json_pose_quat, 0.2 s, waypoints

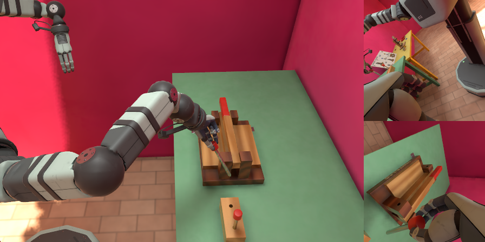R 558 -430 224, 12 -55 -83, 82 52 -23, 16, tips 13 24 104, 20 53 105, 5 52 105, -8 36 47. L 462 261 217, -6 3 -100, 37 93 0, 73, tips 12 4 105, 18 -82 106, 3 -82 106, -11 -83 102. Base. Camera 80 -795 892, 50 52 -70, 71 -70 -1
{"right": {"position": [0.558, -0.430, 0.224], "rotation": [0.186, 0.433, 0.853, -0.227], "gripper": 0.016, "thumb": [0.013, 0.024, 0.104], "index": [0.020, 0.053, 0.105], "middle": [0.005, 0.052, 0.105], "ring": [-0.008, 0.036, 0.047]}, "left": {"position": [0.462, 0.261, 0.217], "rotation": [0.033, -0.187, -0.982, -0.008], "gripper": 0.073, "thumb": [0.012, 0.004, 0.105], "index": [0.018, -0.082, 0.106], "middle": [0.003, -0.082, 0.106], "ring": [-0.011, -0.083, 0.102]}, "base": [0.000, 0.000, 0.000]}

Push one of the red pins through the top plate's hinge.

{"right": {"position": [0.564, -0.401, 0.231], "rotation": [0.231, 0.383, 0.850, -0.278], "gripper": 0.001, "thumb": [0.014, 0.041, 0.099], "index": [0.018, 0.044, 0.102], "middle": [0.005, 0.044, 0.101], "ring": [-0.008, 0.035, 0.047]}, "left": {"ring": [-0.011, -0.082, 0.102]}}
